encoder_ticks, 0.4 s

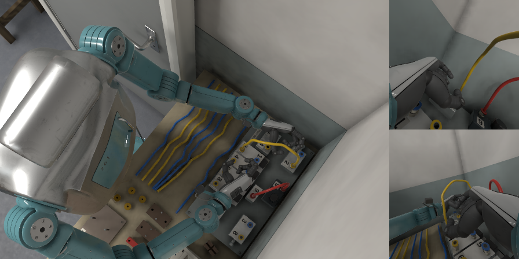R joints 43 15 -60 77 107 -20 -9, 486 113 152, -21 87 -44, 89 36 28, 20, tips 17 22 107, 17 71 108, 7 44 74. L joints 25 6 2 61 103 -23 -30, 647 189 105, 56 -79 -26, -83 -52 -22, 21, tips 17 -22 106, 17 -72 108, 6 -44 74. Torso joints 361. Base. Camera 432 -150 1406, -9 24 -97, 96 29 -1
2534,2220,1364,2918,3263,1815,1941,20,17,22,107,17,71,108,7,44,74,2334,2111,2067,2744,3221,1788,1702,21,17,-22,106,17,-72,108,6,-44,74,361,0,0,2048

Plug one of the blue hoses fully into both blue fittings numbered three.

2696,2282,1278,2971,3191,1688,2071,29,15,15,108,16,78,108,7,44,74,2289,2108,2070,2820,3196,1821,1669,30,15,-15,108,16,-79,109,6,-43,73,361,0,0,2048
